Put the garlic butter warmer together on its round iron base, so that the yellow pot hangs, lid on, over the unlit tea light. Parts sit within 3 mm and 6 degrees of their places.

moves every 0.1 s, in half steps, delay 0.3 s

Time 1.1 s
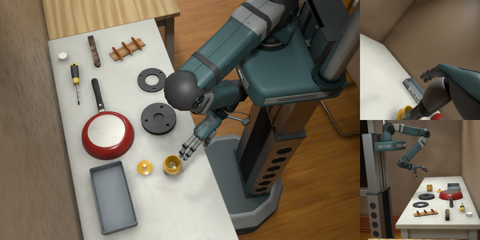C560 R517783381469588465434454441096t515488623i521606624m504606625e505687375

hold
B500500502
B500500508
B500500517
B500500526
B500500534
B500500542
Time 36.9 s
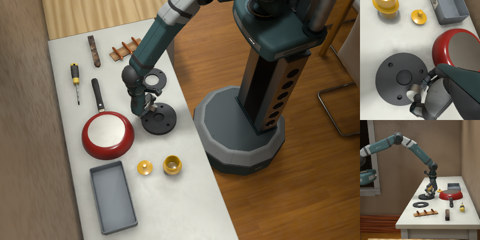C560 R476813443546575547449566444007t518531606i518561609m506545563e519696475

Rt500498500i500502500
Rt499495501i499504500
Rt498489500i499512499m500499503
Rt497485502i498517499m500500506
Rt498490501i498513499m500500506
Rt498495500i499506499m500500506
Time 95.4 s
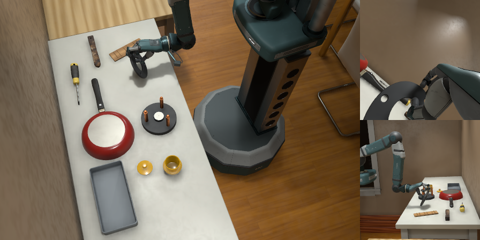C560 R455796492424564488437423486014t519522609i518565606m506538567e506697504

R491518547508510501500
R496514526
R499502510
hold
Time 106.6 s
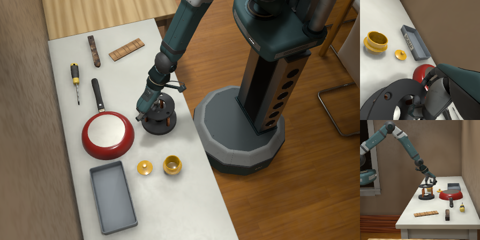C560 R476800427502599511429509430013t518527608i517569607m505540564e533674478

R500510502500502500500
R500510502
R500508502
R500508500
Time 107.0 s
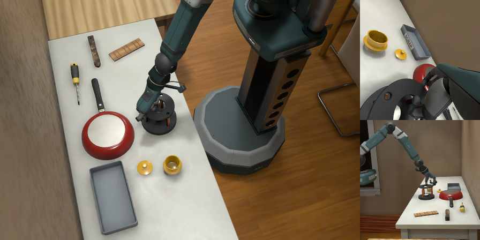C560 R476801427502599510429508430013t518527608i517569607m505540564e533675478

R500508500
hold
hold
hold
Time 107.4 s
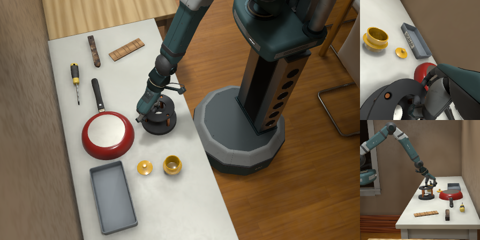C560 R475804427502600510429508430013t518527608i517569607m505540564e532677477

R502500500500500500500t500508496i501494498
Rt500500499i500499500
Rt500498500i500502500
Rt499495501i499504500
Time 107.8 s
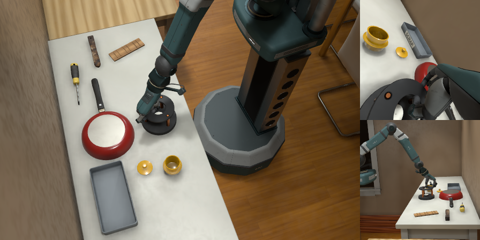C560 R475804427502600510429508430013t518527608i517569607m505540564e531677477

Rt497489502i498510502m500501503
Rt498485510i498521516m501501505
Rt499484515i499518518m501501506
Rt500488514i500510513m501501505
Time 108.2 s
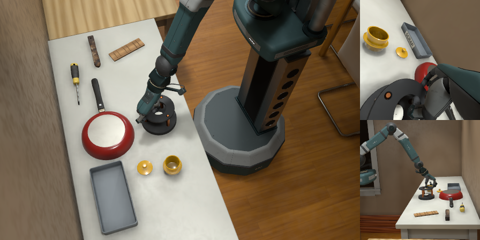C560 R476804427501600510429508430016t518524608i517571607m505540564e531677477

Rt501494507m500502505
Rt500497502m500502504
Rt499499500
Rm500501501
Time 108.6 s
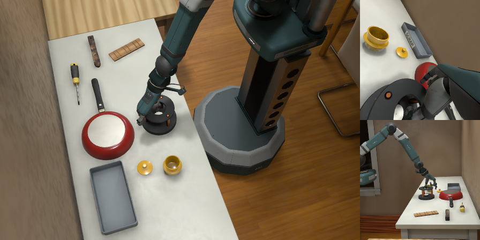C560 R476804427502600510429508430045t517506622i515592625m506541570e531677477

Rt498499500
hold
R500498500
hold
